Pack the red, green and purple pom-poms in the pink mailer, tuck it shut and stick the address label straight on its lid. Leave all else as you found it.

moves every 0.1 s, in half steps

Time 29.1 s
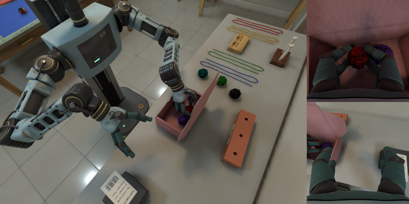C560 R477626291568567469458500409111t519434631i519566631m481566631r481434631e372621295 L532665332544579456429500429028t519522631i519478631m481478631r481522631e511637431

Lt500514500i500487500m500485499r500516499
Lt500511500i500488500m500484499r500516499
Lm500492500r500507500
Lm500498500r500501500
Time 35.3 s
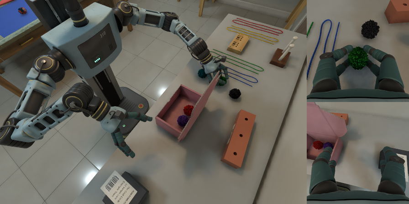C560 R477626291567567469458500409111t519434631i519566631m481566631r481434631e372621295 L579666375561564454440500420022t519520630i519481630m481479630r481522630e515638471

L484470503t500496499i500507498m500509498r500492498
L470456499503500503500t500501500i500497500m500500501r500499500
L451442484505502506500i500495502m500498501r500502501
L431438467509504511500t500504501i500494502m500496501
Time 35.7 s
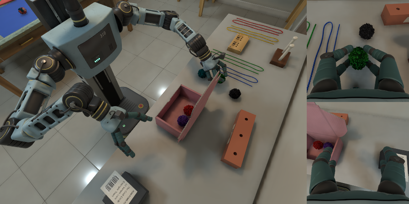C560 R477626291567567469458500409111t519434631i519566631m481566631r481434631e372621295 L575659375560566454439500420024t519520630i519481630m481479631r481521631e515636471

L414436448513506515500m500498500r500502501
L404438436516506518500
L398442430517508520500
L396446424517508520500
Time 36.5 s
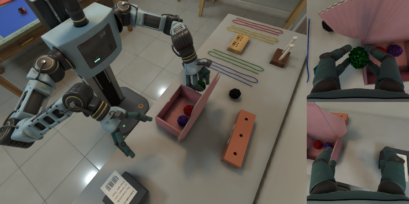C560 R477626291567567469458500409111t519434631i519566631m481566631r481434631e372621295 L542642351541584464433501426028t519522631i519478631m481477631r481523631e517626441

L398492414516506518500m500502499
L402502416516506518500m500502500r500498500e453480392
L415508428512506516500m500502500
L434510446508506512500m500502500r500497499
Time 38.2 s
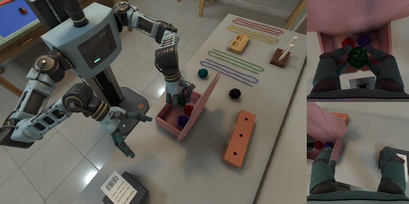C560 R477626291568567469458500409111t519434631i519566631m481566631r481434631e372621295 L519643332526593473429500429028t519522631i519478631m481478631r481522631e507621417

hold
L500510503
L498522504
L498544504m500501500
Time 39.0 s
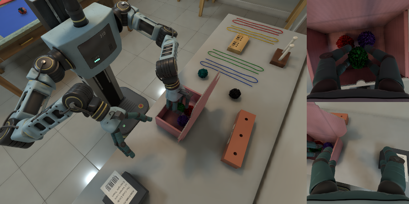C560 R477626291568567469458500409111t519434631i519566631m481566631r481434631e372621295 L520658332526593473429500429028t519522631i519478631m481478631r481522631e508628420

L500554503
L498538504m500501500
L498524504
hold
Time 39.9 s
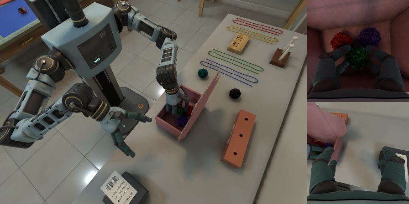C560 R477626291568567469458500409104t519440632i519561632m481561632r481439632e372621295 L519665332526593473429500429039t519528632i519473631m481473631r481527632e508632421

Rt500511500i500489500m500489500r500511500 Lt500517499i500482499m500484499r500517499
Rt500510499i500490499m500490499r500510499 Lt500511499i500487499m500493500r500508500
Rt500511500i500489500m500489500r500511500 Li500492499m500499500r500501500
Rt500511500i500489500m500489500r500511500 Lt500502500m500502500r500498500
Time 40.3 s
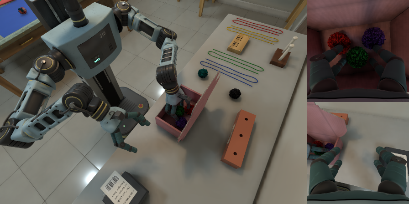C560 R477626291568567469458500409081t519452631i519549631m481549631r481451631e372621295 L519665332527593473429500429067t519542631i519459630m481463631r481538631e508632421

Rt500512500i500489500m500488500r500512500 Lt500499500i500499500m500502500
Rt500512500i500489500m500489500r500511500 Lt500497500i500501501r500498500
Rt500511500i500489500m500489500r500511500 Lt500496500i500503501
Rt500505500i500490500m500495500r500505500 Lt500495500i500504501
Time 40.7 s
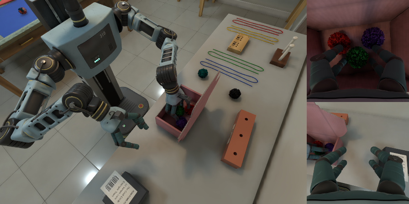C560 R477626291568567469458500409051t519468631i519535631m481535631r481465631e372621295 L519665332527593473429500429064t519539631i519459631m481464631r481535631e508632421

Rt500504500i500495500m500495500r500505500 Lt500496500i500505501
Ri500497499 Lt500496500i500504501
Rt500509498i500488497m500486497r500514497 Li500504500
Rt500503499i500494499m500495499r500505499 Li500503500
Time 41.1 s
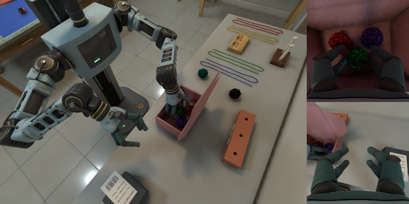C560 R477626291568567469458500409037t519474630i519527630m481527630r481472630e372621295 L519665332527593473429500429054t519535631i519464631m481464631r481535631e508632421

R501500504t500498500i500501500m500499500r500501500 L500494503t500499501
R504502507500502500500i500505501m500504501r500496501 L500484503
R509506513t500497501 L501466504499502498500
R516510518500504500500 L504446507497508497500e504484499
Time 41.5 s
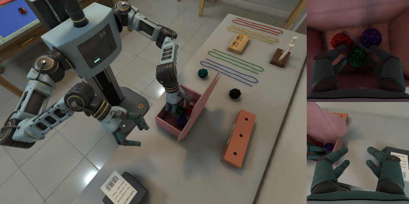C560 R478627292567567469457500410043t519470631i519530631m481529631r481471631e373621295 L520661332527592473429500430052t519534631i519466631m481464631r481535631e508630421

R521514524500506500500 L509428513496518493500t500501500
R524516527500508500500 L513418521494526490500i500499500
R524518530 L515414527491534487500
R525518529499506498500 L517412528490538485500
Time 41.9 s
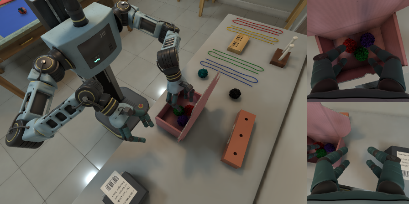C560 R482630296566567466454501411044t519470631i519530631m481530631r481470631e378623294 L522647335527589465418502442053t519535631i519465631m481464631r481535631e511627425

R524516527497506500500 L518412530490540485500
R525518529498508501500 L518412530490540485500
R525518529500508500500 L518414530490542485500
R525518529500508500500 L518414530490542485500
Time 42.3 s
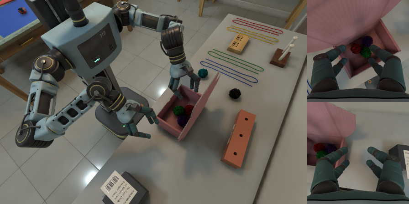C560 R487633300564567463450500413044t519470631i519530631m481530631r481470631e385625295 L525632340525584453407507464054t519535631i519465631m481465631r481535631e515622432

R524518527500506500500 L519414528490542485500
R524518527500506500500 L519414528490540485500e511480528
R525518529500506500500 L524416527490540485500
R525518529499506498500 L525418526488540484500
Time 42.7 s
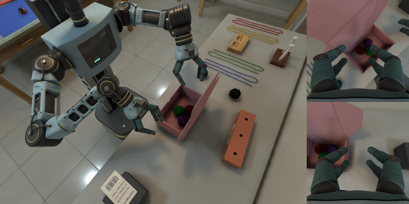C560 R491636304563567461447500415044t519470631i519530631m481530631r481470631e391627296 L529618344520579442402515487054t519535631i519465631m481465631r481535631e518618438

R525518529499506498500 L530420522488542484500
R522518528500508500500 L534424521488542484500
R522518528500508500500 L543430516491540484500
R524518527500506500500e536506511 L553436509488540484500
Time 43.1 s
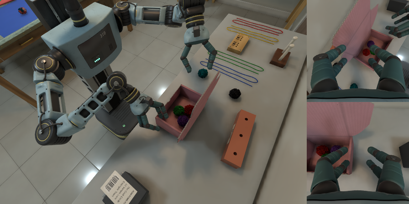C560 R495640309561567458443500418044t519470631i519530631m481530631r481470631e398629298 L535605347511574434403524510054t519535631i519465631m481465631r481535631e519614441

R524518527500506500500e537504512 L564448500488540484500
R522516526500506500500e535504512 L574462491490538485500
R518514521500506500500 L575476485491532487500
R515512517 L563488484494522490500
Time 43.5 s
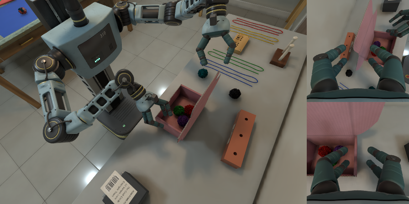C560 R499643313559567455440500420044t519470631i519530631m481530631r481470631e404630300 L548598345501569428410532529054t519535631i519465631m481465631r481535631e517608438

R508508512 L542496487496514493500
hold
hold
L498500501
hold
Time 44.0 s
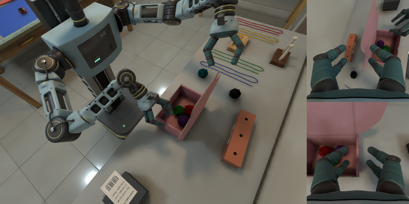C560 R500644314559567455440500420044t519470631i519530631m481530631r481470631e406630301 L552598343500569427412534533054t519535631i519465631m481465631r481535631e516605435

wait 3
R498498501 L497498500
hold
hold
L496498501
hold
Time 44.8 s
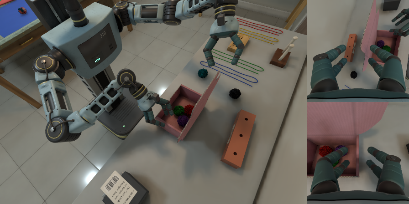C560 R500644314559567455440500420044t519470631i519530631m481530631r481470631e406630301 L552598343500569427412534533054t519535631i519465631m481465631r481535631e516605434

hold
hold
R503508497t500503500i500497500m500496500r500504500 L492504494t500495500i500505500m500505500r500495500
R508518493t500510498i500486497m500485497r500515497 L485512483
R515536490t500504499i500495499m500495499r500505499 L474522470t500495500i500505500m500505500r500495500
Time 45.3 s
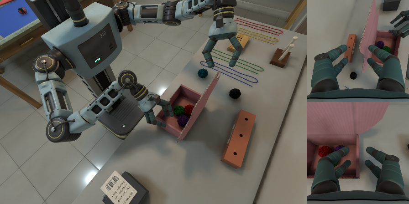C560 R501645313559567455440500420031t519476630i519524630m481522630r481477630e406631301 L550599342500569427412534533046t519531631i519469631m481468631r481531631e516606434

R521548484t500512497i500483496m500483495r500517495 L467530460t500499500i500501500m500501500r500499500
R522552483t500497501i500504502m500505502r500495502 L465532457t500495499i500506499m500506499r500494499
R521550482i500505502m500506502r500494502 L466530461501502502500t500498500i500502500m500503500r500498500
R515538487 L474524470t500496499i500505499m500505499r500495499
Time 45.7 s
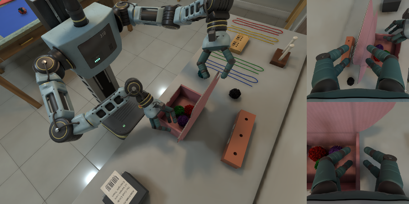C560 R505654310559567455440500420032t519475631i519523631m481523631r481477631e406634302 L545605334499569428412534533039t519528631i519472631m481472631r481528631e515609431

R509524492e501504502 L481514482t500501500i500500501m500500501r500500501
R503510497 L489506491t500501500i500499500
R500502500499502498500
Li500499500r500501500
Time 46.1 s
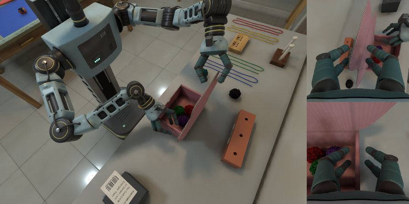C560 R506657309559567455440500420035t519474631i519525631m481525631r481475631e406635302 L543606332499569428412534534040t519528631i519472631m481472631r481528631e515609430

hold
hold
Rt500505500i500495500m500495500r500505500 Lt500495500i500505500m500506500r500494500
Lr500495500
Rt500505500i500495500m500494500r500505500 Lt500495500m500506500r500495500
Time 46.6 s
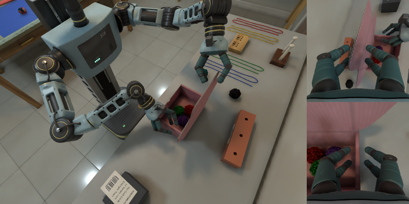C560 R506657309559567455439500421029t519477631i519522631m481523631r481477631e406635302 L543606332499569428412534534034t519525631i519475631m481475632r481525631e515609430

Rt500505500i500495500m500494500r500505500 Lt500495500i500505500m500506500r500494500
Rt500505500i500495500m500495500r500505500 Lt500495500i500505500m500506500
Rt500505500i500495500m500494500r500505500 Lt500495500m500506500r500495500
Rt500505500i500495500m500494500r500505500 Lt500495500i500504500m500506500r500494500
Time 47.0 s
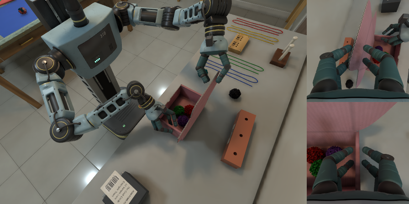C560 R506657309559567455439500421018t519483631i519517631m481517631r481483631e406635302 L543606332499569428412534533023t519519631i519480631m481482632r481519631e515609430

Rt500505500i500495500m500494500r500505500 Lt500495500i500504500m500506500r500494500
Rt500505500i500495500m500494500r500505500 Lt500495500i500504500m500506500r500494500
Rt500505500i500495500m500494500r500505500 Lt500495500i500504500m500506500r500494500
Rt500501500i500495500m500497500r500506500 Lt500495500i500504500m500506499r500494500
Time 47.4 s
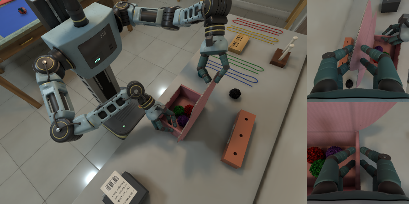C560 R506657309559567455439500421008t519488631i519512631m481511632r481487631e406635302 L543606332499569428412534533014t519514631i519484631m481487632r481514631e515609430

Rt500501499i500499499m500497499r500502499 Lt500495500i500504500m500506499r500494500
Rt500505498i500494497m500492496r500507497 Lt500495500i500504500m500506500r500494500
Rt500508497i500489495m500487494r500511495 Lt500495500i500504500m500501500r500499500
Rt500510496i500487494m500485493r500514493 Lt500501500i500504500
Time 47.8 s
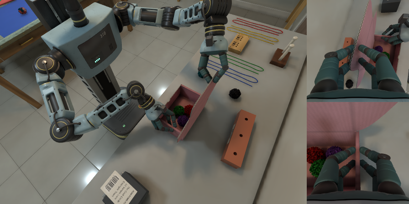C560 R506657309559567455439500421005t519489631i519510631m481510631r481489631e406635302 L543606332499569428412534534003t519508632i519489631m481490632r481509632e515609430

Li500505500
Rr500513494 Lt500496498i500504498m500509496r500493497
Lt500491497i500507497m500513495r500488495
Rt500508497 L497500503499500498500t500489496i500510495m500516494r500484493
L495500504496502495500i500511495m500515493
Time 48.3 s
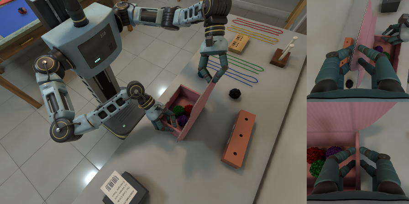C560 R506657309559567455439500421005t519489631i519510631m481510631r481489631e406635302 L543606332499569428412534534000t519506631i519490631m481492632r481507631e515610430

L492500507492504491500
L488502511487508482500m500516492
L483504515483512472500m500515493
L479508518481516466500
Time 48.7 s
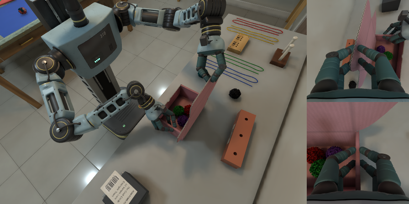C560 R506657309559567455439500420005t519489631i519510631m481510631r481489631e406635302 L542607333502564423417544535000t519506631i519490631m481492632r481507631e517614434

L477510520478518463500i500512494
L479514518480518462500e507556547
L480518517481518461500
R500500500 L481522514484518458500t500496498
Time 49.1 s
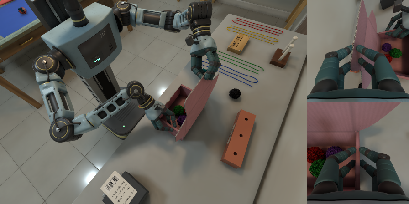C560 R506657309559567455439500420005t519489631i519510631m481510631r481489631e406635302 L538608336507553416433565535000t519503629i519487631m481493632r481508631e518623443

L485526513486516457500i500515493
L486530512486514454500t500498499
L488532511487512455500
L489534509489512454500
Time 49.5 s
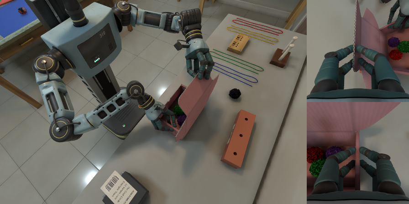C560 R506657309559567455439500421005t519489631i519510631m481510631r481489631e406635302 L535611338513542410455583533000t519503629i519488631m481493631r481507631e518629451

L492534507489510454500r500485493
L494536505489508454500i500514494
L495536504490504453500
L497536503492502454500
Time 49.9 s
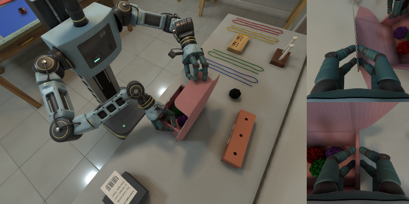C560 R506657309559567455439500421005t519489631i519510631m481510631r481489631e406635302 L534615339519531407482594528000t519504630i519490630m481493632r481507631e517634458

L498534501492500454500
L500534500490498453500e493516528
L502534499489496454500e491518524
L503532497490496458500e489524515
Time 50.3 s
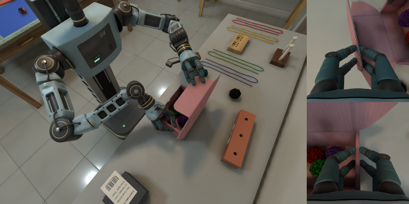C560 R506657309559567455439500421005t519489631i519510631m481510631r481489631e406635302 L534620339526519405509597522000t519505630i519491630m481493631r481507632e516638463

L503526497492496467500
hold
L502506499502498499500
L500494500506500519500t500493497i500511496
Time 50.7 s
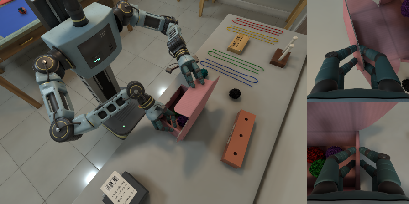C560 R506657309559567455439500421005t519489631i519510631m481510631r481489631e406635302 L534623339529511405522596518000t519506631i519491629m481493631r481507632e514641464

L500484503508502533500
L500478503510502542500
L500474503511502546500
L500474500511500549500
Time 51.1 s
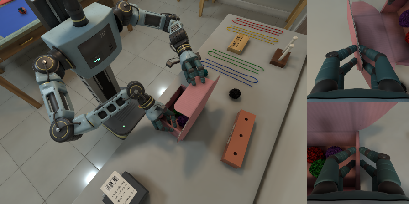C560 R506657309559567455439500421005t519489631i519510631m481510631r481489631e406635302 L534619339524522405502597523000t519506631i519492630m481493631r481507632e517636462

L502472499510500547500
L504474499510498547500
L504474499509496543500
L503478497508496533500
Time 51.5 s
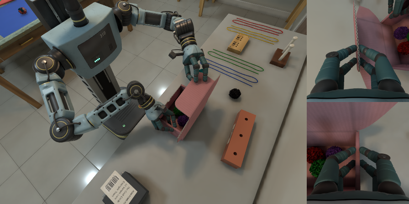C560 R506657309559567455439500421005t519489631i519510631m481510631r481489631e406635302 L535615339517533407475593528000t519506631i519492630m481492632r481506632e518631458

L502484499505496524500
hold
L498494501501498507500
L498498501
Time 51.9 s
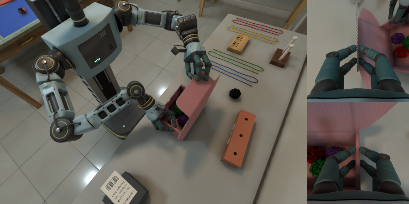C560 R506657309559567455439500420005t519489631i519510631m481510631r481489631e406635302 L535613339515537408464588530000t519506631i519491630m481492632r481506631e519629456

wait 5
L500500500
hold
hold
hold
Rt500504498i500494498m500493497r500507497 Lt500497499i500505498m500507497r500492496
Rt500501500i500501500m500501500r500499500 Lt500499500i500499500m500501500r500501500
Rt500498500i500502500m500502500r500498500 L498500501t500502500i500498500m500498500r500502500
Rt500496500i500504500m500504500r500496500 Lt500504500i500496500m500496500r500504500
